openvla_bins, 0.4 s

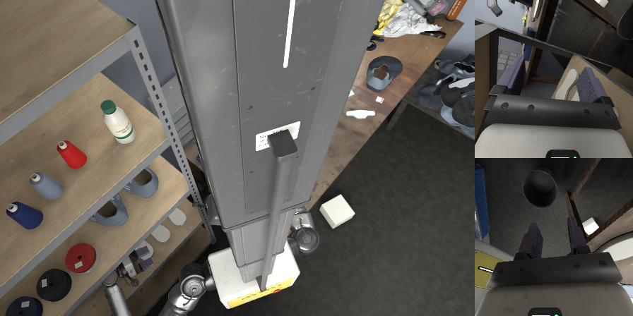R -81 270 1562, 4 48 88, 9 -88 47, 43. L -396 436 1524, 83 -38 40, 1 73 68, 85. Base. Camera 1788, -4 -47 -88

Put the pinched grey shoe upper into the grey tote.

128 128 128 128 128 128 116 190 124 133 119 159 143 229 128 128 128
